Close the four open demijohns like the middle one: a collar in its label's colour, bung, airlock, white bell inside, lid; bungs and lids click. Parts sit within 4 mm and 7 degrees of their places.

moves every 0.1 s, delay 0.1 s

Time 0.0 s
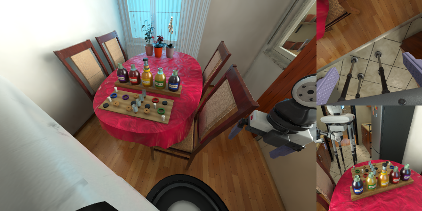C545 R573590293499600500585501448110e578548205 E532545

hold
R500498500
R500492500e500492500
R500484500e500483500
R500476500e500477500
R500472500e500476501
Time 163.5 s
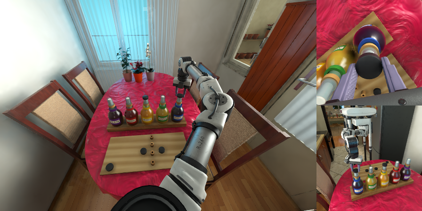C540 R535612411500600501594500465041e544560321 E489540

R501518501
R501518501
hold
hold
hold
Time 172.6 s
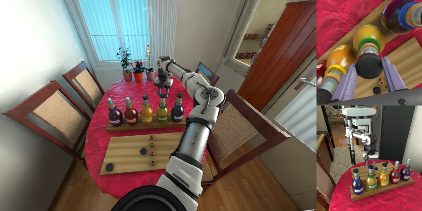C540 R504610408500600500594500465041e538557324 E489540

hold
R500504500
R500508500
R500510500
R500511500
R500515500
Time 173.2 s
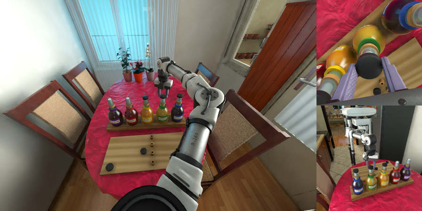C540 R504611408500600501594500465041e538558325 E489540

R500518500
R500518501
R500518501
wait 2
R501510500
R500503500498500500513e499497499
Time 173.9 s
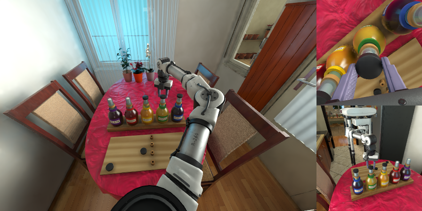C540 R504612408500600501594500465041e538558325 E489540

R500501500
R500501500
hold
hold
hold
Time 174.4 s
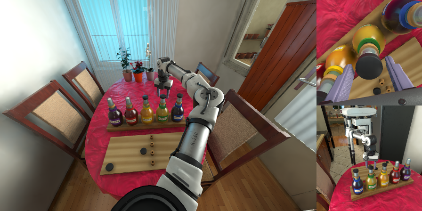C540 R504612408500600500594500465054e538557324 E489540

R500498500
R500488498
R498478494
R495478484501501500500
R492487472501502500504
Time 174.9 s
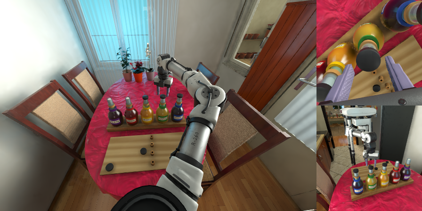C540 R504606406500600500594500465054e538555324 E489540

R490501461500503500500e525488477
R487513455499504500500e526491475
R485523454499504500500e524499479
R484529455499504501500e525515484
R484532458500504501500e522520488
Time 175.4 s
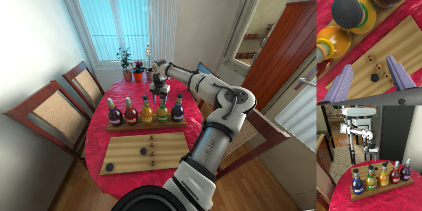C540 R497610385501600500591499459058e549550313 E489540

R483534461500504500500
R481536464500504500500
R480538465499504500500
R481539467499504500500e504511500
R481540468500504500500e502512502
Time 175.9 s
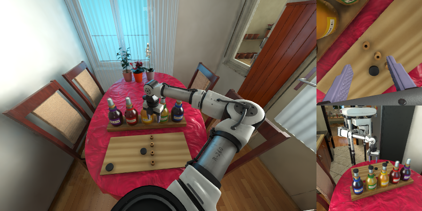C540 R487629364500600500588500452058e557559309 E489540

R480541469500504501500e500513504
R480541469500504501500
R481542470500504500500
R481542471500504500500
R481543473500504500500e491521513
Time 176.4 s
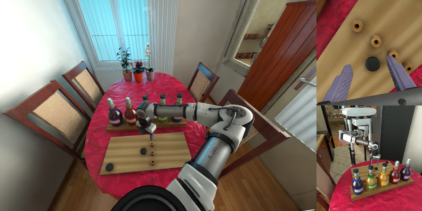C540 R477650348500600500584500446058e557566311 E489540

R484542476500504500500e489522513
R489536483e492519510
R493527489500501501500
R497514496
R499505499
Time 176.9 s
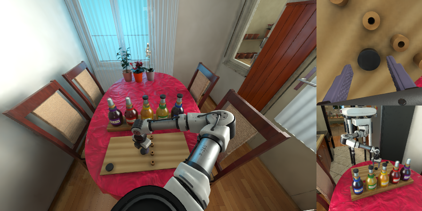C540 R471669338500600500582500442058e553577317 E489540

hold
hold
R500506500
R500513500
R500515500
R500511500
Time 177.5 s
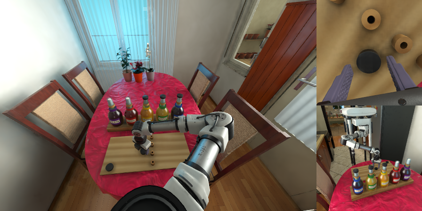C540 R471672338500600500582500442058e552580317 E489540

R500506500
hold
hold
R500500500500500500462
hold
hold
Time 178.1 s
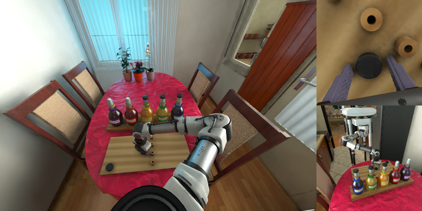C540 R471675338500600500582500442058e552582318 E489540

hold
hold
hold
R500497501
R498486504
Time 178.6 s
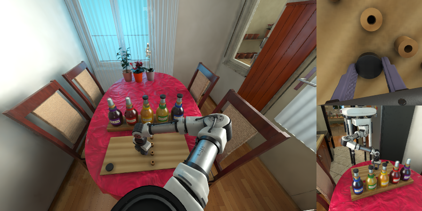C540 R471675338500600500582500442042e552582318 E489540

R496472508e496483502
R493460515500498500500e495475503
R490452521500497500500e493473504
R488449525499496500500e489475506
R487450526499495500500e486476507
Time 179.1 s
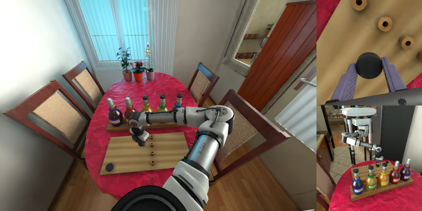C540 R468657346500600500583500445042e550573319 E489540

R486451528500495500500
R486451528500496500500
R486451529500496500500
R486452529500496500500e481481508
R485453530500496500500e478481509
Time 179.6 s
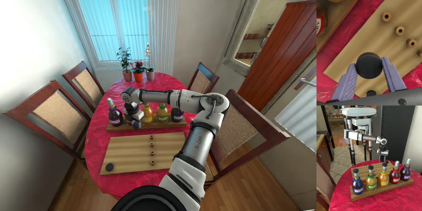C540 R460631361500600500588500452042e543562322 E489540

R485453531500496500500e475483510
R484455534500495500500e472486511
R483459536501495500500e469487511
R482464539501496500500e464491513
R481471543501496500500e459495514
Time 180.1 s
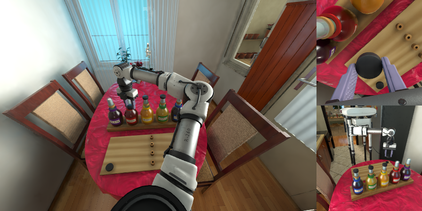C540 R451606381500600500591500459042e525553329 E489540

R481488546500496500500e455503516
R482504546500496500500e455511516
R486515537e464513512
R490517526501499500500
R495511513
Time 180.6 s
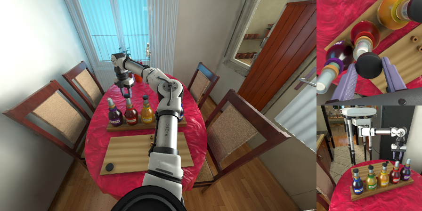C540 R443605400500600499593500464042e507556335 E489540

R499505505
R501501501
hold
hold
R500502500
R500505500
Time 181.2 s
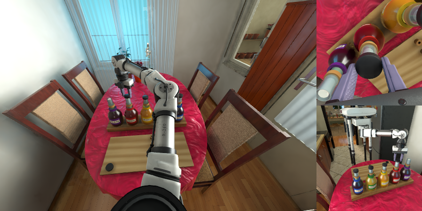C540 R443607402500600500593500465042e504558336 E489540

R500506500
R500505500
R500504500
R500504500
hold
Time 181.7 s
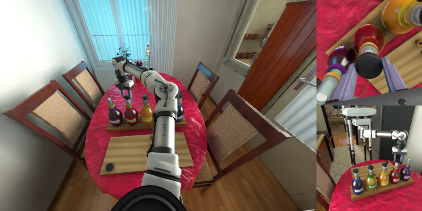C540 R443610402500600500593500465042e504559337 E489540

hold
hold
R500504500
R500508500
R500510500
R500511500
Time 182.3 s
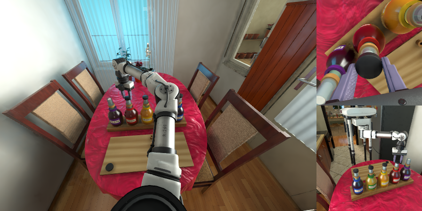C540 R443611402500600500593500465042e504560337 E489540

R500515501
R500518501
R500519501499499499500
hold
hold
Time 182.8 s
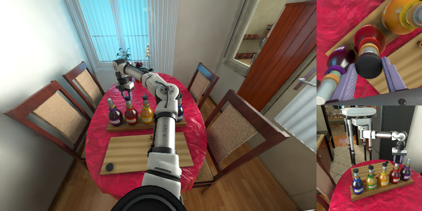C540 R442612403500600501594501465042e504561338 E489540

R500510500
R500503500498500500512
R500501500
hold
hold
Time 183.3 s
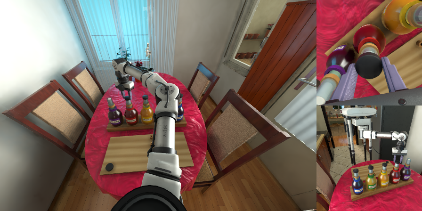C540 R442611402500600500594500465042e505560337 E489540

hold
hold
R500498500
R500488498e499491498
R499479495e500485496
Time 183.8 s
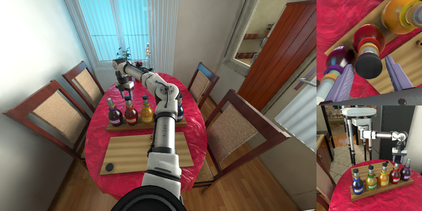C540 R442611402500600500594500465054e504561337 E489540

R498478485
R496486473500500500504
R493500462
R492513455
R491522453500500500500e523500494
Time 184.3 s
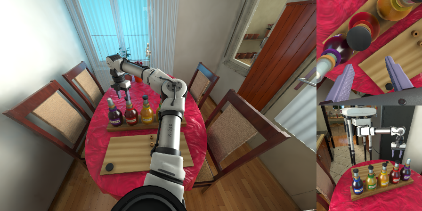C540 R440605389500600500594500465054e510555335 E489540

R491526454e519501495
R491529455e514503497
R491531456
R490532457
R490533458
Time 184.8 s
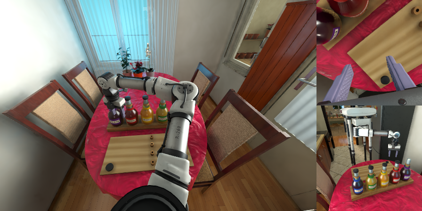C540 R436620365500600500594500465058e519556332 E489540

R490533459500500500500
R490534459e497509503
R490535460e494508504
R490535460
R490535460
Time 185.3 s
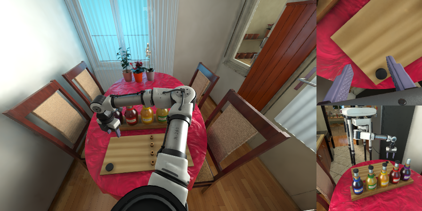C540 R431637343500600500594500465058e519562334 E489540

R489536461
R490536462e484516507
R490537462e481517507
R491538464e478519506
R492538468e480520506
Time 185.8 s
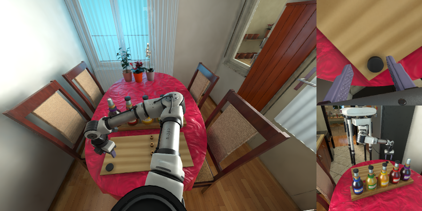C540 R425657323500600500594500465058e512570338 E489540

R494532477
R496524485
R498514493
hold
R500500500
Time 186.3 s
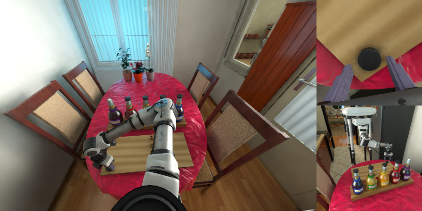C540 R423670314500600500594500465058e504580339 E489540

hold
R500501500
R501506501
R502512501
R502514500
R501512500
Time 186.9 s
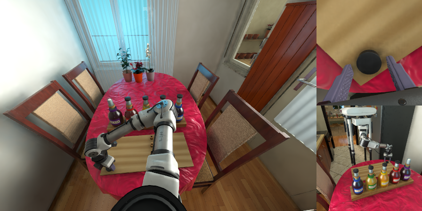C540 R424673314500600500594500465058e504582339 E489540

R500506500
hold
R500500500
R500500500500500500462
hold
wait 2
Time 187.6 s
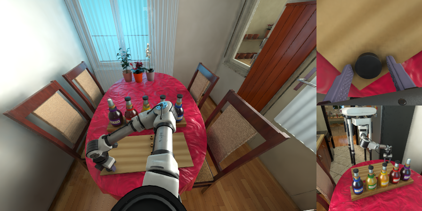C540 R424676314500600500594500465052e504584339 E489540

hold
hold
R499493503
R499481507e502486500
R498468516
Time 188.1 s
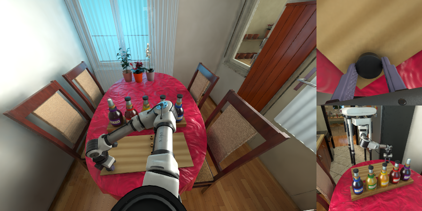C540 R424674314500600500594500465042e504583339 E489540

R497459525
R496455532
R495454535e507473496
R495455537
R495456537
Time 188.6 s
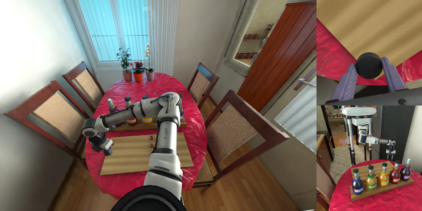C540 R422651330500600500594500465042e508571338 E489540

R495457537
R495458538e497483498
R495458538e494482498
R495458539e491483498
R495459539e489488499
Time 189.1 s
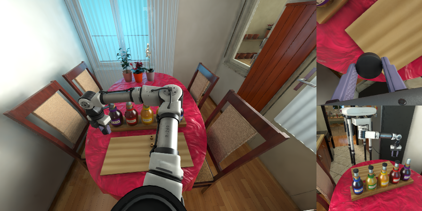C540 R419629350500600500594500465042e508562337 E489540

R494460541e486488499
R494462542e482488499
R494463543500500500500e479490499
R494467545e474493500
R494472548e468496500
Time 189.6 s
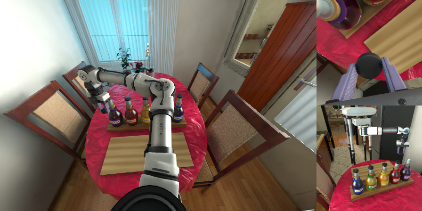C540 R416609372500600500594500465042e500555336 E489540

R493483550e463501500
R492498550e459508500
R493510544
R495516533
R498514520
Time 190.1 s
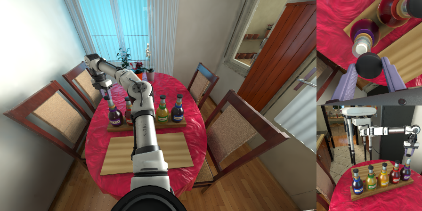C540 R412605396500600499594500465042e480558336 E489540

R499508509
R500503502500500500500
R500501500
hold
hold
R499502500
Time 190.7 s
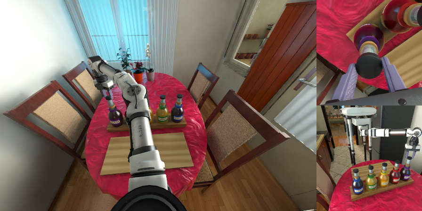C540 R412608400500600500594500465042e475561336 E489540

R499504501
R499506501
R500505500
R500504500
R500504500
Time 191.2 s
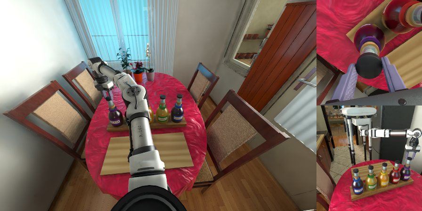C540 R411610400500600500594500465042e475562336 E489540

R500503500
hold
hold
hold
R500503500
R500507500
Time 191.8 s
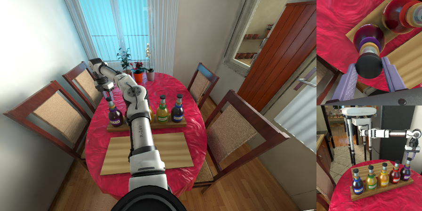C540 R411611400500600500594500465042e475562337 E489540

R500510500
R500511500
R500515500
R500518500
R500519501
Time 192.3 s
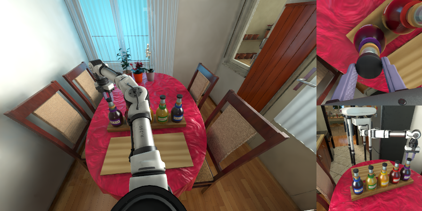C540 R411613400499600501594501465042e475563338 E489540

hold
hold
R500510500
R500503500499500499512
R500501500e499496499
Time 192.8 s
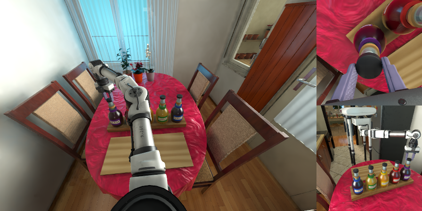C540 R411613400499600501594501465042e475564338 E489540

R500501500
hold
R500497500
R500486499
R500472495500500500540
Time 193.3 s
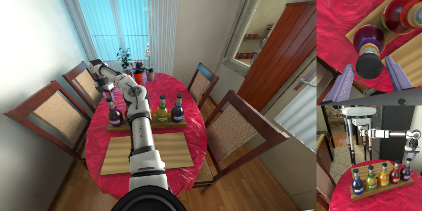C540 R411612400500600500594500465054e475562337 E489540

R500459487500500500540
R502453478500500500532e512473495
R503454469e520472495
R504459465e523474494
R503469469e519480495
